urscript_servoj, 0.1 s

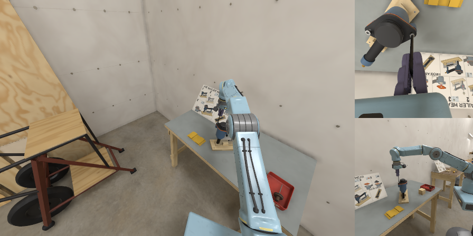R joints -17 59 -11 37 -23 103 -10, 731 161 1092, -1 0 -100, 22 98 0, 4. Torso joints 583. Camera 21 214 1582, 73 27 -63, 34 -94 0
servoj([-0.2925, 1.0226, -0.1949, 0.6417, -0.3993, 1.8051, -0.1714])
rq_move(240)
set_torso([0.583])

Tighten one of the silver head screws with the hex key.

servoj([-0.3114, 1.0243, -0.2780, 0.6489, -0.3260, 1.8069, 0.2581])
rq_move(255)
